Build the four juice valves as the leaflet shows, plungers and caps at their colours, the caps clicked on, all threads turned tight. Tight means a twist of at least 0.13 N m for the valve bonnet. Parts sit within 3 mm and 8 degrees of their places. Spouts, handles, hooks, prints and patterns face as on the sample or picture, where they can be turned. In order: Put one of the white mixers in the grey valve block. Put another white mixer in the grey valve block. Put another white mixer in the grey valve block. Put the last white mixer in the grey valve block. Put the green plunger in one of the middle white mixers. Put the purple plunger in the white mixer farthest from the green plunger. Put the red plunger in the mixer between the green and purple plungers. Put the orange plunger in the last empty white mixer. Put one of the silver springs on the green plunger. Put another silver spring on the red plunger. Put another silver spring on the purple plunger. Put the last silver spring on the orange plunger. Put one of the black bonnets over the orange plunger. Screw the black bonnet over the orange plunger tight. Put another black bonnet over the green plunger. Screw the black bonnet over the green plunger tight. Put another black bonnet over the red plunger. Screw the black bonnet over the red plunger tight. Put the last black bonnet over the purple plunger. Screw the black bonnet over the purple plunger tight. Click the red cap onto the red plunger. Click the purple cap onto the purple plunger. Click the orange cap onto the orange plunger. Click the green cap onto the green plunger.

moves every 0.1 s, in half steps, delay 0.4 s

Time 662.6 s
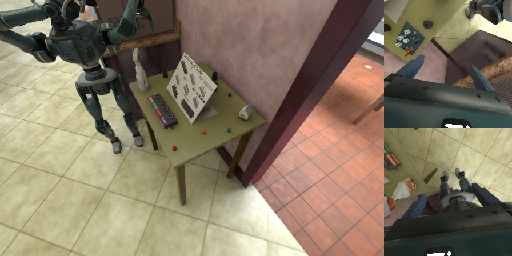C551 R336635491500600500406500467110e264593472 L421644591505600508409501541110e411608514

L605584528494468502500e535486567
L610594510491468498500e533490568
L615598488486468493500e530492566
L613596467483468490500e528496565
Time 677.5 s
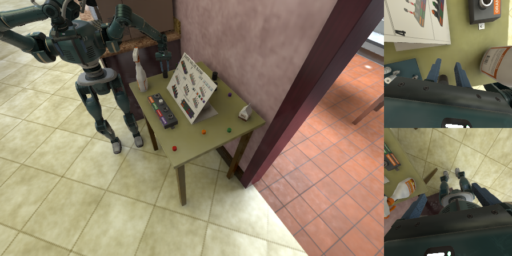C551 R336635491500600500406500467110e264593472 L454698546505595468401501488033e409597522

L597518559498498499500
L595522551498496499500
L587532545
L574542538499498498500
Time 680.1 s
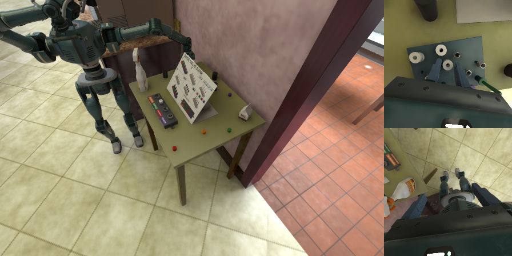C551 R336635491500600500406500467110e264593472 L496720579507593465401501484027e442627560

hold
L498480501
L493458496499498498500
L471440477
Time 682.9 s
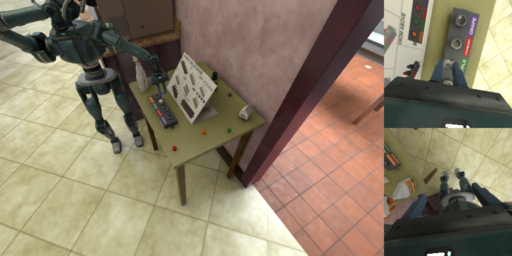C551 R336635491500600500406500467110e264593472 L455696473518593468411502454023e379610498

hold
L502500501
hold
hold
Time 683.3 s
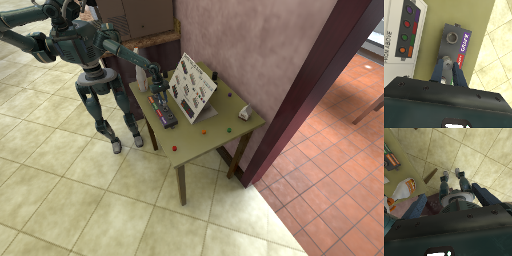C551 R336635491500600500406500467110e264593472 L457699459519593469413502451023e380619493

hold
hold
L500512500
L500524500
L500532500
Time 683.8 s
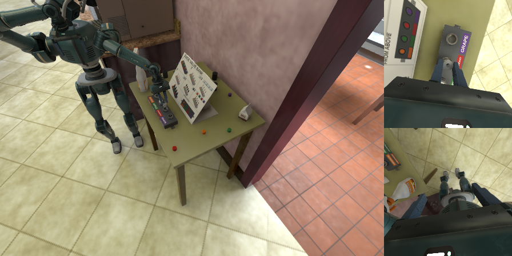C551 R336635491500600500406500467110e264593472 L458699459519593469413502451023e381619493

L501532502e512510499
L501528502
L500518500
hold
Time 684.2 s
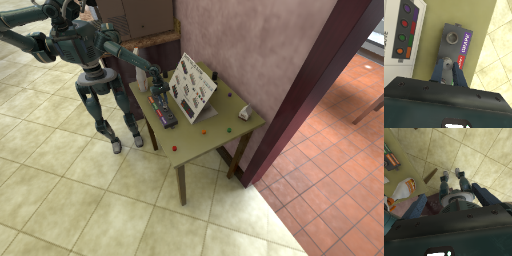C551 R336635491500600500406500467110e264593472 L458703459519593469413502451023e381620493

L500502500
hold
L500500500
hold
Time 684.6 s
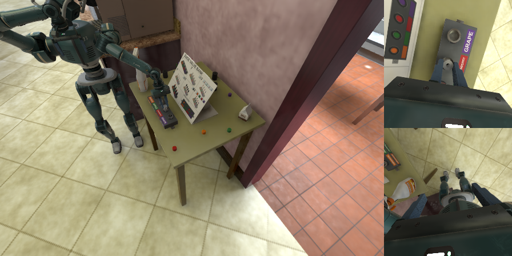C551 R336635491500600500406500467110e264593472 L458708459519593469413501451023e383622493

L500506500
L500514500
L500516500
L500514500500500500510
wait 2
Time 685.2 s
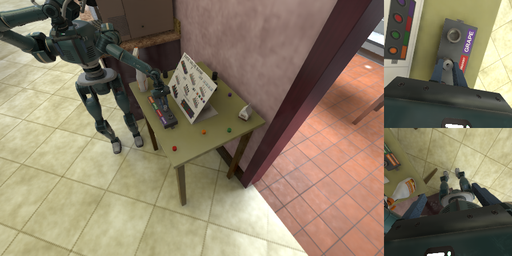C551 R336635491500600500406500467110e264593472 L458709459519593469413502451023e383623492

hold
hold
hold
L500480506
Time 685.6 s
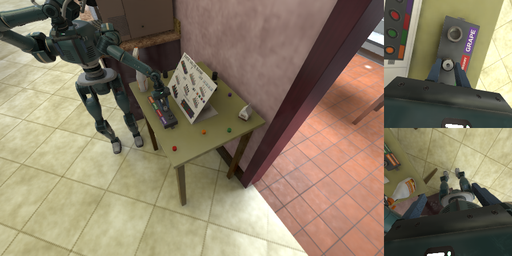C551 R336635491500600500406500467110e264593472 L458711459519593469413502451033e384624492

L498462517500502500500
L492454546500508500500
L485454576502514501500
L482462596502516501500e500438529
L483472606502518501500e509442533
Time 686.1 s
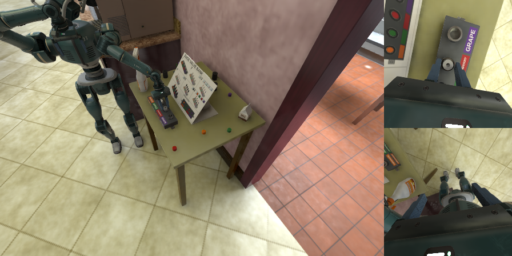C551 R336635491500600500406500467110e264593472 L458710459519593469413502451033e383623492

L482480610504518501500e515450533
L481486613504520501500
L481488615502520501500
L481490615502520501500
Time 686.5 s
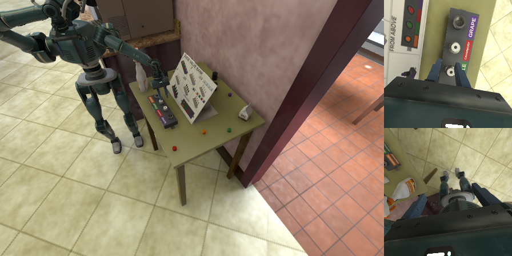C551 R336635491500600500406500467110e264593472 L455700474516593468409502459033e382612497

L483494614502520501500e541468543
L486494616502520501500e548470549
L492494616502522501500e555478551
L500496616502522501500e562486554
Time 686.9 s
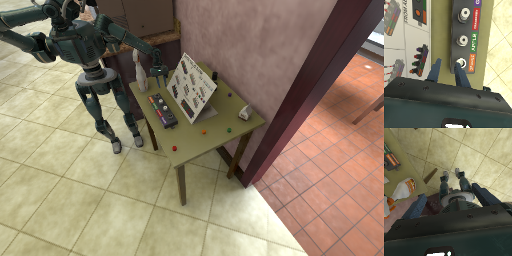C551 R336635491500600500406500467110e264593472 L451697499511594467404502472033e386601505

L510498615502524501500e570494560
L522500612501524502500e573502563
L541502605501526502500e578514566
L557506597500526500500
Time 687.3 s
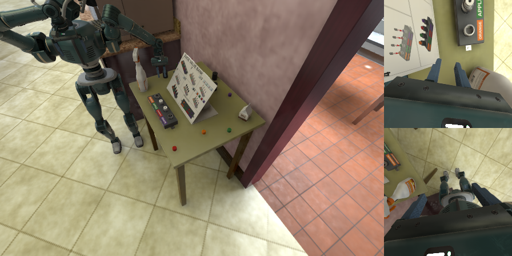C551 R336635491500600500406500467110e264593472 L449695525506594467401502488033e396595515

L576508581500524500500
L590512565500524500500
L602516547500522500500
L606518534498520501503
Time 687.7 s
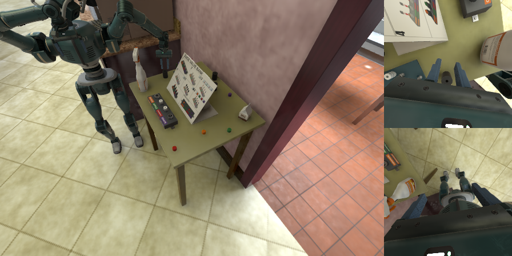C551 R336635491500600500406500467110e264593472 L455695553498594467400501509033e417596533

L607522527498518499500
L604526524498516499500
L594536520498514499500
L579546516498512499500
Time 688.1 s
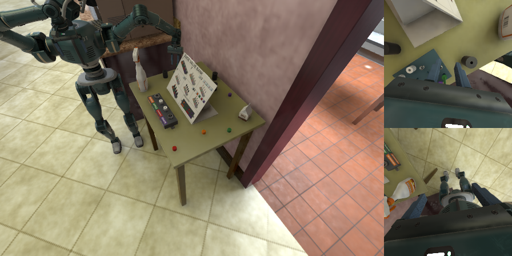C551 R336635491500600500406500467110e264593472 L472698565492594468403500525033e429605543

L552544509498508499500
L528536503
L512520497
L503506497
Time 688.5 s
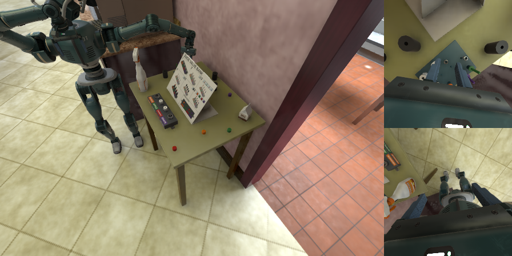C551 R336635491500600500406500467110e264593472 L496705572486594468408500539036e442628561

hold
L501500498
hold
hold
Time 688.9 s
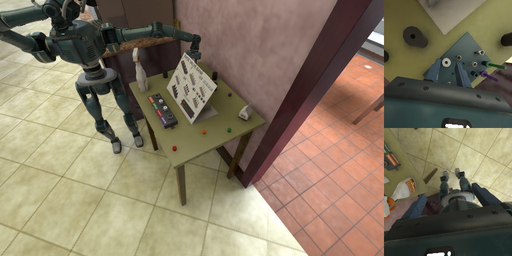C551 R336635491500600500406500467110e264593472 L501711573485594468409500542036e444635565

hold
L500516500
L501532498
L502538499
L500532500
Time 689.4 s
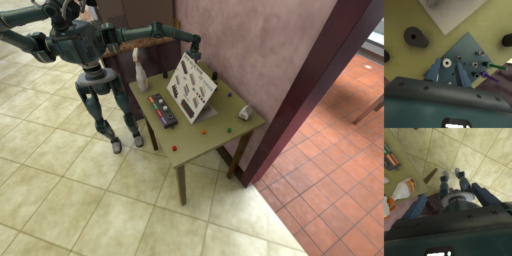C551 R336635491500600500406500467110e264593472 L502712573486594468409500541036e444634565

L500518500
hold
L500500500
L500500500500500500484
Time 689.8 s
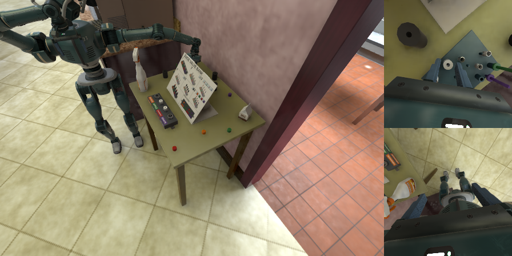C551 R336635491500600500406500467110e264593472 L502718572486594468409500541036e444638567

hold
hold
hold
hold
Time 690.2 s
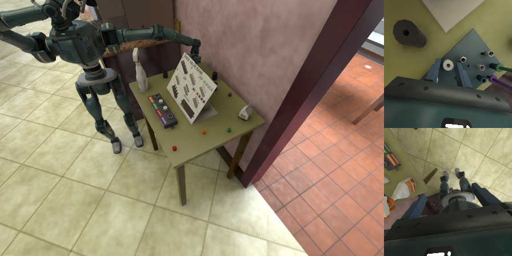C551 R336635491500600500406500467110e264593472 L502719572486594468409500541036e444639567

L500500500500500500496
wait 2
L498482499
L493462498
L471444491
L443436486
L420440480e465398439
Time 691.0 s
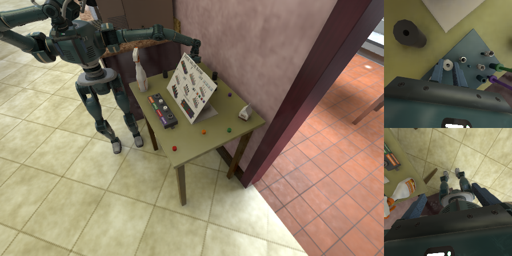C551 R336635491500600500406500467110e264593472 L502719572486594468409500541022e444639567

L404454476
L396466474
L393472473
L392478467
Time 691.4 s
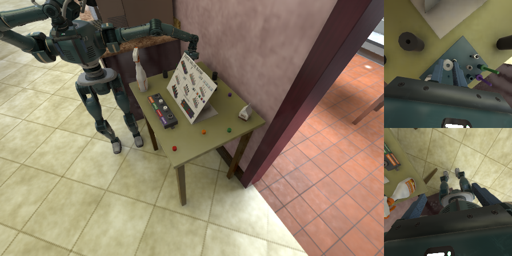C551 R336635491500600500406500467110e264593472 L496708571486594467409501541022e441626559

L394480460
L401482448
L408486436e434454454
L420490420
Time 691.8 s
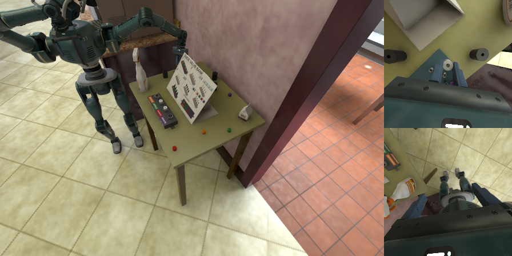C551 R336635491500600500406500467110e264593472 L474700565487594467409502541022e431607546

L436492408
L454496398
L469500392
L483504389498500501500
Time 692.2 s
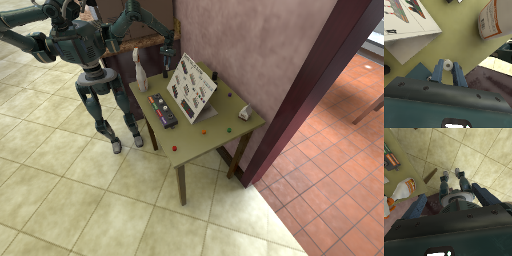C551 R336635491500600500406500467110e264593472 L452696554487594467409502541022e417595535

L493504388
L498506391e463512462
L498508393
L500510399
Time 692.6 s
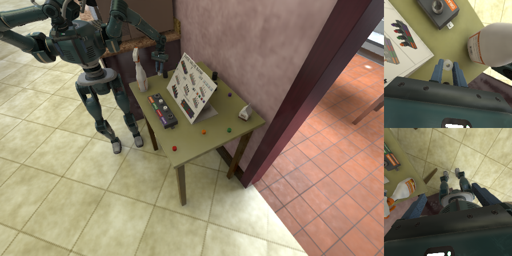C551 R336635491500600500406500467110e264593472 L441695532487594467409501541022e402592522

L500514409
L501516434
L501516458
L501510481
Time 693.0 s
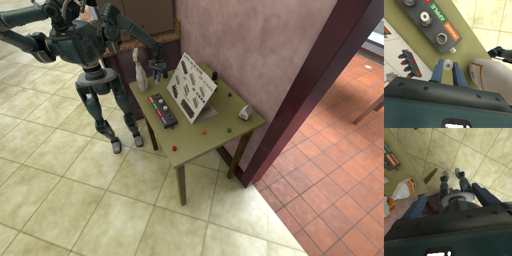C551 R336635491500600500406500467110e264593472 L440696505486593467409501541022e392597511

hold
hold
hold
hold
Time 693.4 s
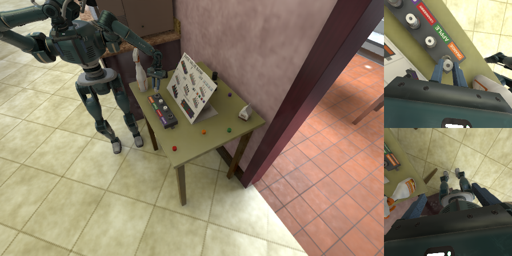C551 R336635491500600500406500467110e264593472 L440699492486593467409501541022e390600507

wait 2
L500512500
L500524500
L500532500
L500534500
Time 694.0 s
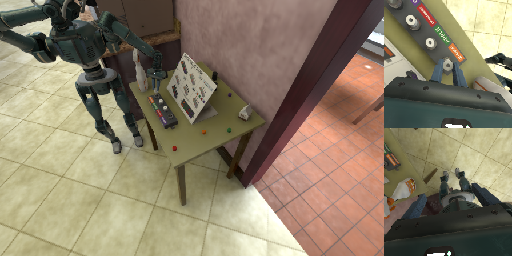C551 R336635491500600500406500467110e264593472 L440699491486593467409502541022e390601507

L500526500
L501518502
hold
L500502500
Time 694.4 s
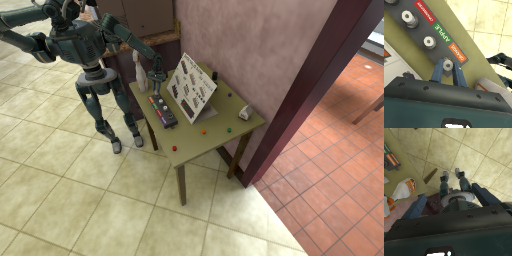C551 R336635491500600500406500467110e264593472 L440705491486593466409502541022e392603506

hold
hold
L500508500
L500514500
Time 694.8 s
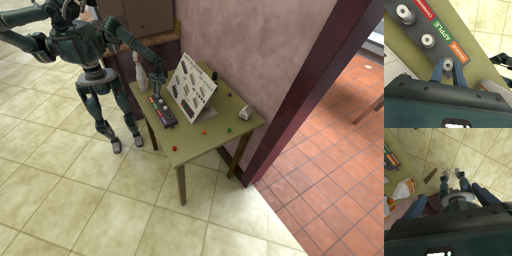C551 R336635491500600500406500467110e264593472 L440708491486593466409502541022e394605505

L500516500e496518486
L500514500500500500511e493520483
Le495512491
hold
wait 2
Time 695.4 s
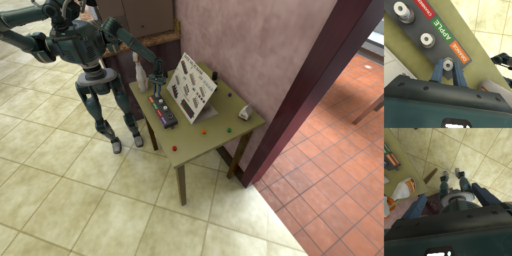C551 R336635491500600500406500467110e264593472 L440711491486593466409501541022e394607504

hold
L501480502
L500458508
L500438529500496500500
L500426554500494500500
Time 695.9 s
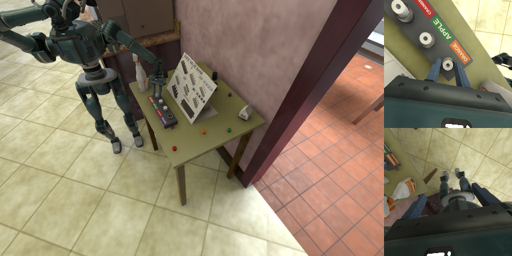C551 R336635491500600500406500467110e264593472 L440711491486593466409502541033e394609502

L501436581502492499500
L502454601502490499500
L502472609500488500500e524464543
L503484613500488500500e535470546
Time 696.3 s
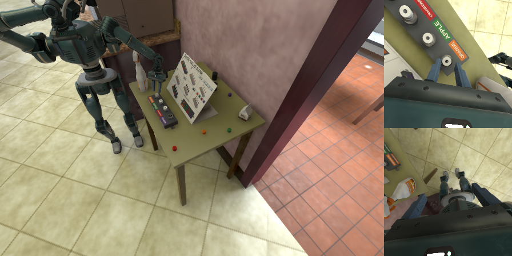C551 R336635491500600500406500467110e264593472 L440703494487593466408502540033e391604505

L508492616502488501500e545482546
L517496616502486501500
L530500612502486499500
L546504608502486499500
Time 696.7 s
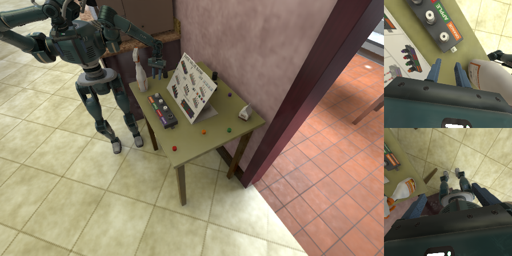C551 R336635491500600500406500467110e264593472 L441692515490593466406502533033e391595513

L564508599500486500500
L578510589500484500500
L591512575502484499500
L598516565502486499500e567540557
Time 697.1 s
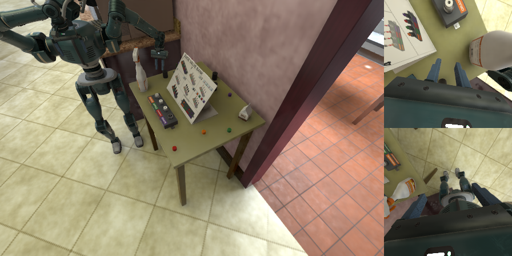C551 R336635491500600500406500467110e264593472 L444691541493594465403502523033e403592524

L604518555499486498500
L609518545499486498500
L610520539499488498500
L609522535499488498500
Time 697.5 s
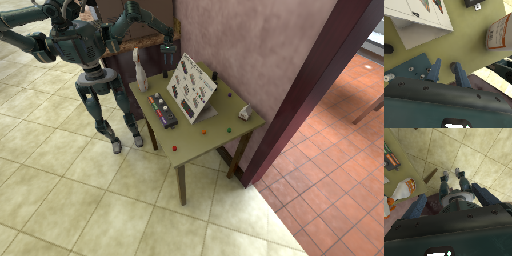C551 R336635491500600500406500467110e264593472 L463693562497594465401501510033e424601539

L606526532499486498500
L601530531499488498500
L592538525498490499500
L580544522498490499500
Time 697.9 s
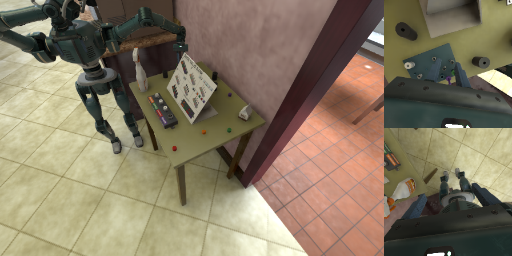C551 R336635491500600500406500467110e264593472 L484697572500594465400501502033e433610549

L556542516
L533536508499496498500
L516522500
hold
